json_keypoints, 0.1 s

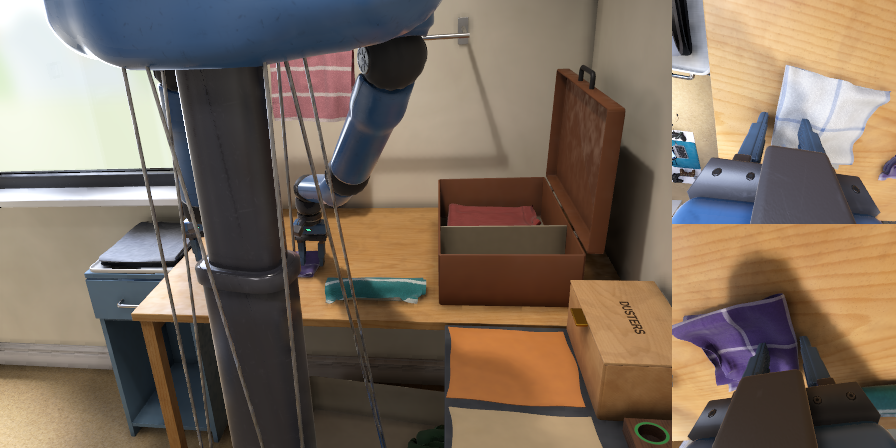R 467 163 781, -1 3 -100, 20 -98 -4, 45. L 422 495 781, 1 -4 -100, 21 -98 4, 45. Base. Camera -895 -507 1516, 85 37 -38, 37 -93 -8
{"right": {"points": [467.8, 158.8, 900.8, 460.2, 194.7, 782.0, 473.5, 131.1, 779.8]}, "left": {"points": [420.6, 499.6, 900.7, 428.6, 463.5, 782.1, 415.2, 526.6, 779.5]}, "base": [0.0, 0.0, 0.000]}

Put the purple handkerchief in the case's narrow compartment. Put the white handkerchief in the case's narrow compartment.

{"right": {"points": [467.9, 158.9, 900.0, 460.4, 194.8, 781.2, 473.7, 131.3, 778.9]}, "left": {"points": [420.6, 499.6, 900.4, 428.7, 463.5, 781.8, 415.3, 526.6, 779.2]}, "base": [0.1, 0.0, 0.000]}
